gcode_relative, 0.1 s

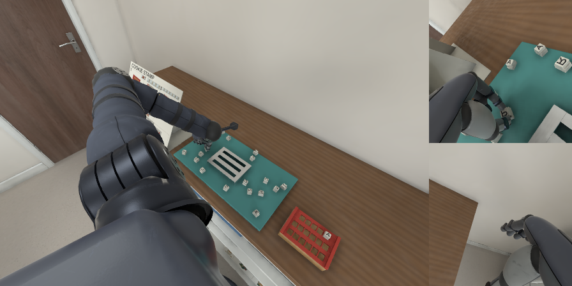R 486 -199 471, 0 0 -100, 100 0 0, 96, tips 15 -12 123, 21 106 124, 4 106 125, -13 107 122, -28 104 102. L 345 560 32, 0 0 -100, -14 -99 0, 3, tips 15 -34 124, 16 -58 126, 7 -44 70, -10 -40 62, -21 -40 56. Base. Head 59 47. Camera 91 68 652, 35 58 -73, 85 -52 0

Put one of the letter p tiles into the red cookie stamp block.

T2 G91 G1 X0.0 Y0.0 Z0.8 A0.0 B0.0 C0.0 S0.0
T2 M100 (thumb) 0.0 -1.2 -0.3
T2 M100 (index) 0.0 1.5 -0.3
T2 M100 (middle) 0.0 -0.1 -1.7
